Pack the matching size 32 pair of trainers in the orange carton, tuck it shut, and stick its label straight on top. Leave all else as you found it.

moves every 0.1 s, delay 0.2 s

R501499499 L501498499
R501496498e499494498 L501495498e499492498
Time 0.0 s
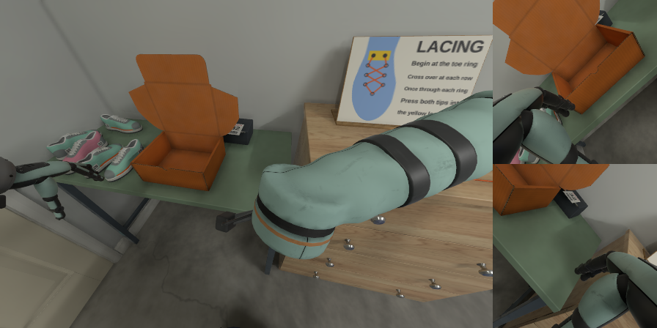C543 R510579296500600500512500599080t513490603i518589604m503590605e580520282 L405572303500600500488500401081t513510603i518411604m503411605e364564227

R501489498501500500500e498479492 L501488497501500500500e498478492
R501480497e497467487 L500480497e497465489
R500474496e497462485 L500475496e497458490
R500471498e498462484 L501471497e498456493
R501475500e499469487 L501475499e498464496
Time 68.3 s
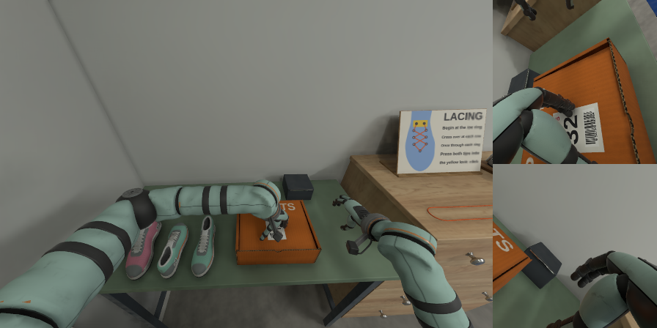C535 R571610333499591542498458591060t512503605i518576606m503576605e595621236 L519623328480598494421480441081t513511603i518411604m508415606e435574311

L482502505m496494499
L480502501m496498500
L481502498m495503502
L483502495m495507503
L487501491m495511503
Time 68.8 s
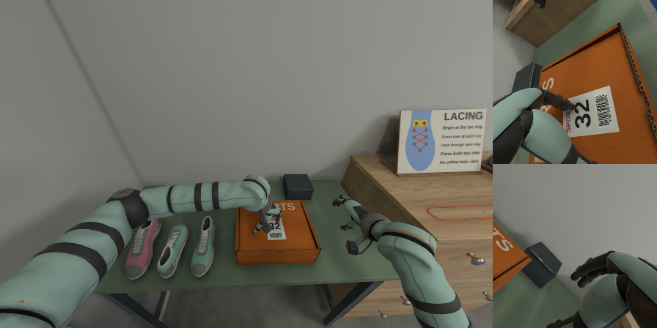C535 R571610333499591542498458591060t512503605i518576606m503576605e594621236 L513622332481598494421481441081t513511603i517411604m506399602e429574309

R499499499 L493502485m497513503
L497502482m499514503
L499502481m501512503
L499502480m501511503
L499502480m502509502
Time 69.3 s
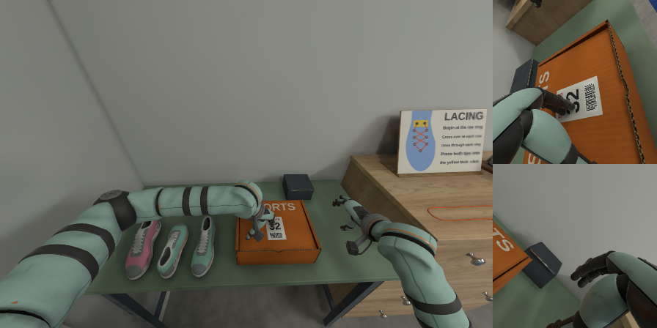C535 R571610332499591542498458591060t512503605i518576606m503576605e595621236 L509623327481598495421481441081t513511603i517411604m499406604e425574308

L499502481
L499502482m503505501
L499497487m503502501
L499489493m503500501
L498481498m503496500
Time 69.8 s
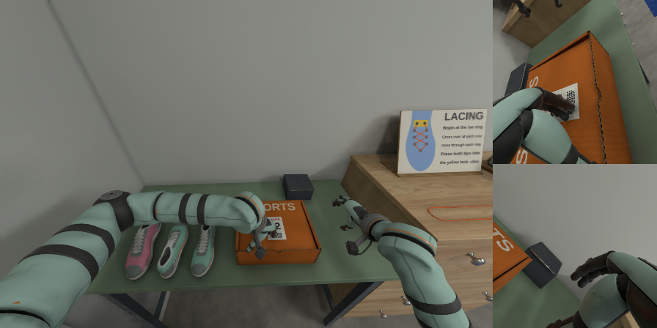C535 R571610332499591542498458591060t512503605i518576606m503576605e595621236 L509623317480598495422481441081t513511603i517411604m500415606e425574308

L495477501500499499500m501495499e495489501
L488475506500498497500m501495499e485491498
L478474512499498495500m500497499
L469473518499497493500
L464472521499496491500
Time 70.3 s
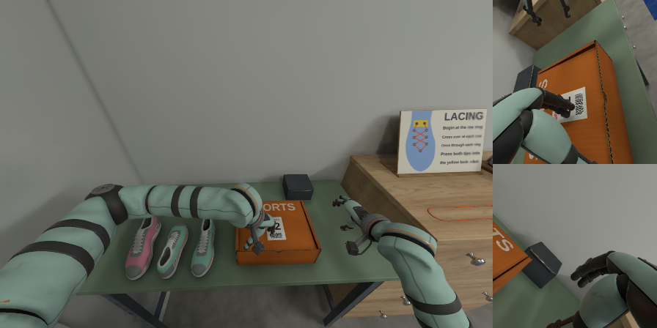C535 R571610332499591542498458591060t512503605i518576606m503576605e594621236 L506614317482598494422482440081t513511603i517411604m504412606e421569309

L466473520499496491500
L472477517500497493500
L479483512500498495500
L487490507500499497500
L494494504500499499500
